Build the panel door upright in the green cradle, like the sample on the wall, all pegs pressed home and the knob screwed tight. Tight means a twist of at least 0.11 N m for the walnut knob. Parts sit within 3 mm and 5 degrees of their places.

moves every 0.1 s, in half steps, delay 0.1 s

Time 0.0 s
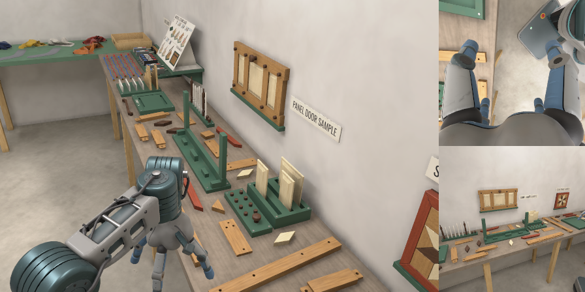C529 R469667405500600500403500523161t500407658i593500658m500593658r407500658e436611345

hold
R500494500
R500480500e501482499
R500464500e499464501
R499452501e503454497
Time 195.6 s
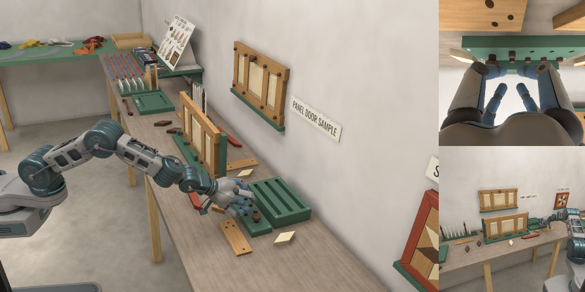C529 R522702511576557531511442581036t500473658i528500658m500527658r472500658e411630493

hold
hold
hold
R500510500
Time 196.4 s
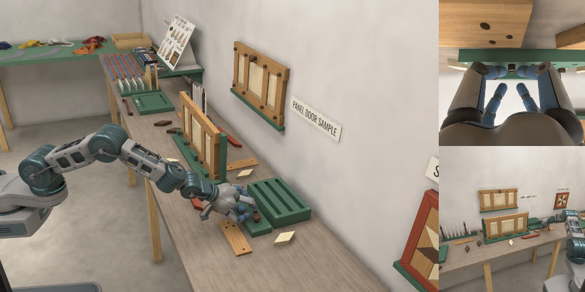C529 R523708512576558530512442581036t500473658i528500658m500527658r472500658e413633494

R498508500
Rt500499500
hold
Rt500504501i497500501m500494500r506500500
Rt500505501r510500500
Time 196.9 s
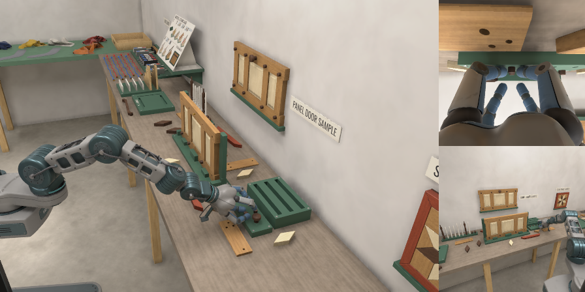C529 R523709512576557530512442581034t500474657i526500657m500527658r472500658e413634494

R500506500500500500500i496500501r505500500
Rt500505500i496500500m500494500r505500500
Rt500503498i496500498m500495498r504500498
R500502500t500509496i488500494m500488494r512500494
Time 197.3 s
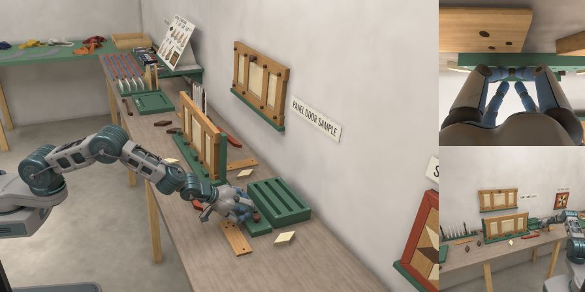C529 R523709512576557530512442581022t500479658i521500658m500520658r480500658e413634494

Rt500513492i481500489m500482489r519500489
Rt500510495i486500493m500489494r512500494
Rt500505498i492500497m500501500r501500500
Rt500504499m500502501r499500501
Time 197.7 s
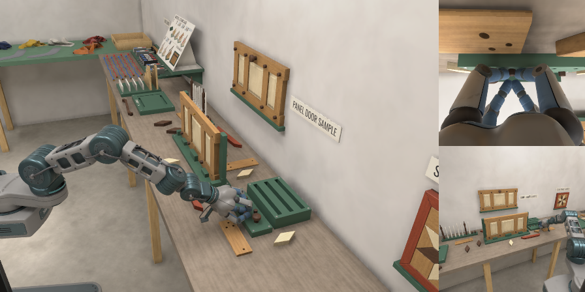C529 R523710512576557530512442581010t500481656i520500656m500511652r490500652e413634494

R500498500t500504498
R500486500i492500496
R500474500
R500468500
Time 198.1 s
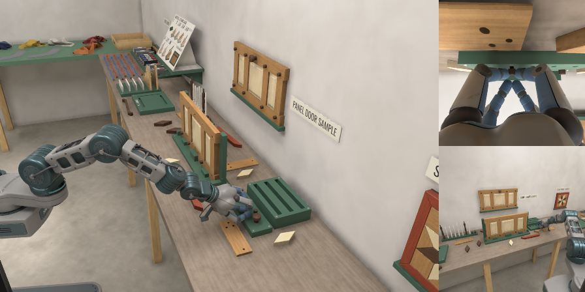C529 R523708512576557530512442581014t500480657i520500657m500513653r489500653e413633494

R498466500
R496464504506504504500
R492460508514512508500
R482462518528524514500
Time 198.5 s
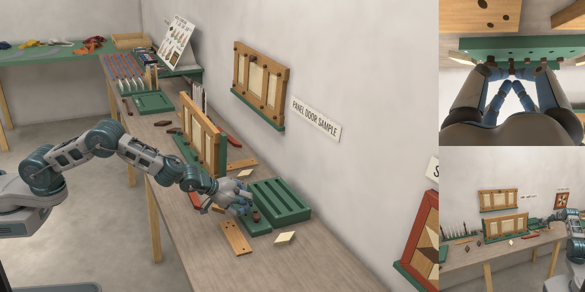C529 R522700512576558530515440579014t500480656i520500656m500513653r489500653e411629494

R472470526540534522500t500507497i490500495m500497498r503500498
R464482534550544531500t500508496i487500494m500495497r505500497
R458492540558550535500t500509496i485500493m500493496r507500496
R452502543560554535500t500511495i483500491m500491495r508500495
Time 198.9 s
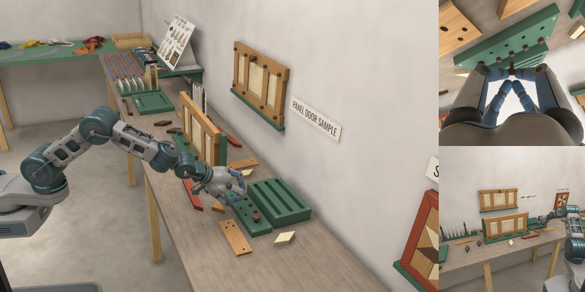C529 R516695518573562528546425548012t500481656i520500656m500512652r490500653e406621499

R450508541560556535500t500512494i481500490m500490494r509500494
R449514545558558537500i480500489m500489494r510500494
R447516545556560537500
R445518549556560535500m500490495
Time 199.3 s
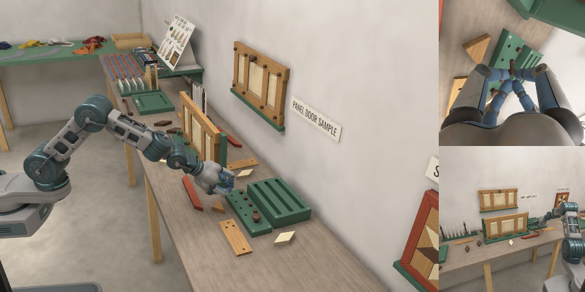C529 R505697528567569527573433489010t500481656i519500656m500510652r491500652e401614507

R443518547554562535500
R441518547552564535500
R441518547552564533500
R441520549550566531500
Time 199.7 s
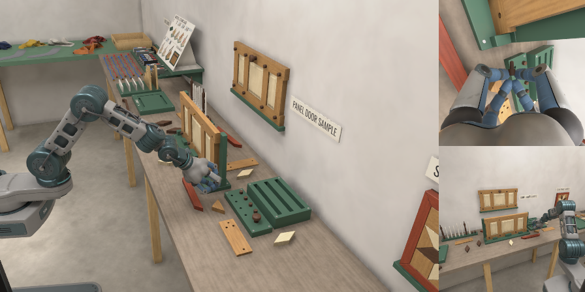C529 R492701538562575525567467434010t500481656i519500656m500510652r491500652e395610515

R443522545550568533500
R443522549548568531500
R447520547546568529500
R451522549546570527500
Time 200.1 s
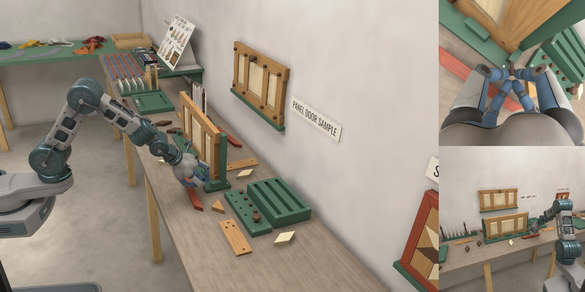C529 R479706548557579524528508404010t500481656i519500656m500510652r491500652e390607524

R461522550544568524500
R483522546536558520500
R506518540528544516500
R524512532516526508500
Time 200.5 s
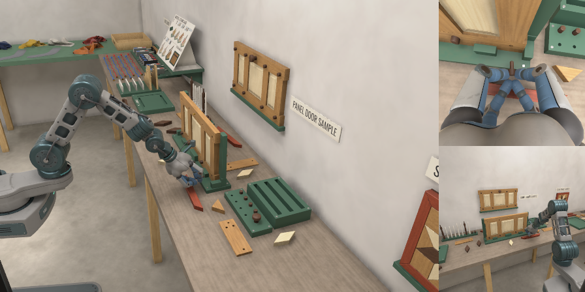C529 R473710558554581522480537409010t500481656i519500656m500510652r491500652e387607533

R532504520
R522500510t500509496i484500492m500493496r507500497
Rt500505498i490500496m500499500r501500500
Rt500503499i492500497m500502501r498500501
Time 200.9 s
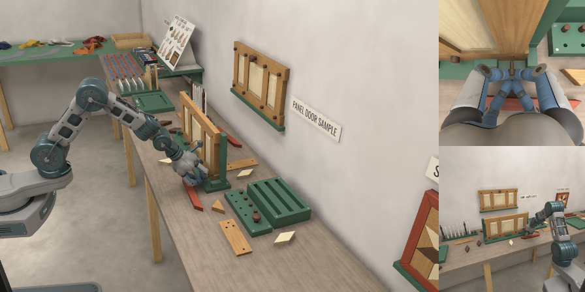C529 R478712562554582521472541413010t500481656i519500656m500510652r490500652e391610536

hold
hold
R506498502500500502500t500505498
R512498504500502502500
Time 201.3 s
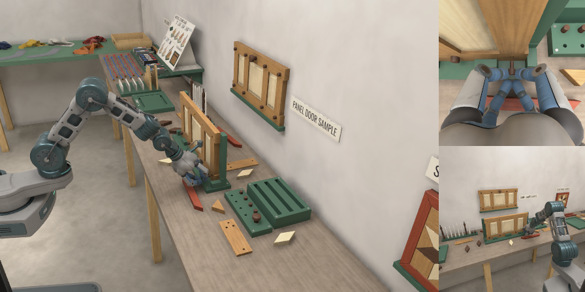C529 R478711562553582521473541413014t500480657i520500657m500513654r488500653e391610536

R514500506
R510500506
R506498502
R502500500
